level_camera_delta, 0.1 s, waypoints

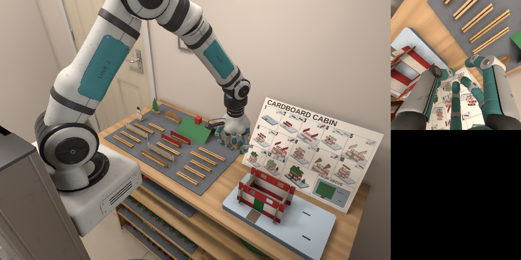R 143 615 749, 7 100 6, 63 -9 77, 19, tips 0 -16 147, 41 -13 147, 11 15 147, -10 15 147, -41 -13 147. Base. Camera 1577, -1 59 81, 100 1 0

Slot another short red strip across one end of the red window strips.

R479501522503501498499t500500499i500500500m500500500r500500500l500500500 B500500500
